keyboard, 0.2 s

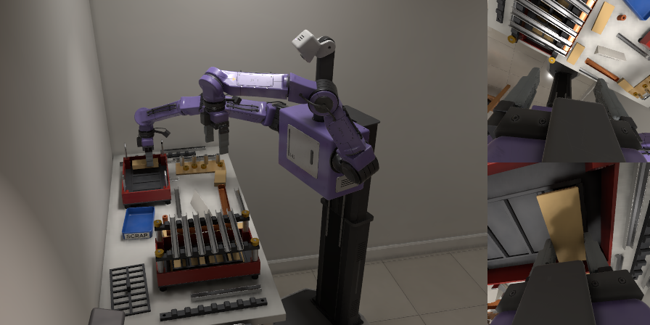R -430 1016 1978, 0 100 -1, -19 1 98, 50. L -96 693 1463, 0 100 0, -49 0 87, 94. Base. Camera 1975, 0 46 89, 100 1 0

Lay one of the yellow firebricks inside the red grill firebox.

R> f13 x10
